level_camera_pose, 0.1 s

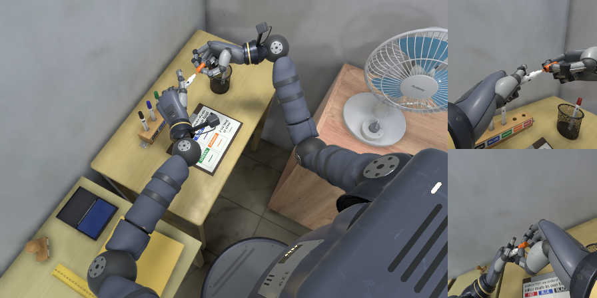R -50 619 536, -71 29 -64, -67 -2 74, 3, tips 18 33 107, 18 57 108, 6 45 63, -10 43 56, -22 42 51. L -94 693 523, 17 54 83, 66 56 -50, 0, tips 60 -96 82, 23 -43 55, 5 -46 63, -12 -44 55, -30 -43 49. Base. Camera 869, 3 90 44, 100 -4 0
R488655384429529436433498574003t500500500i500500500m500500500r500500500l500500500 L477673381517554583566556450000t500500500i500500500m500500500r500500500l500500500 B500500500

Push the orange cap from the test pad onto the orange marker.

R488655384429529436433498574000t500510495i502490494 L478672382517554582565556449000t500501501i500499499m500498496r500499498
